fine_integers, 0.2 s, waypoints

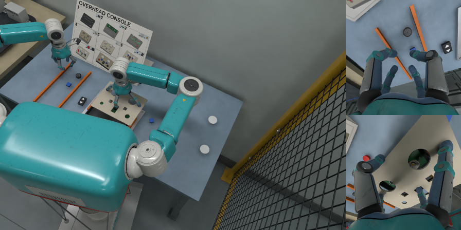R 384 -64 95, 0 0 -100, -97 25 0, 94, tips 0 -55 124, 86 0 116, 0 52 124, -84 0 117. L 484 256 108, -1 1 -100, 6 -100 -1, 40, tips 0 27 123, 26 0 123, 0 -27 123, -26 0 123. Base. Camera -267 -319 1166, 50 1 -86, 21 -97 12
38434,-6399,9548,-19193,24834,-22,9397,0,-5498,12366,8649,0,11638,0,5239,12395,-8407,0,11680,48387,25555,10815,-31280,-955,153,3994,0,2662,12276,2619,0,12281,0,-2672,12312,-2634,0,12323,0,0,0

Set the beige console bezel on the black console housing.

36003,-2966,5725,-19211,24829,35,7899,0,-3563,12241,8150,0,11952,0,2425,12015,-7924,0,11944,48425,25536,10781,-31315,-801,136,3993,0,2670,12275,2630,0,12276,0,-2681,12307,-2644,0,12319,-64,0,-2
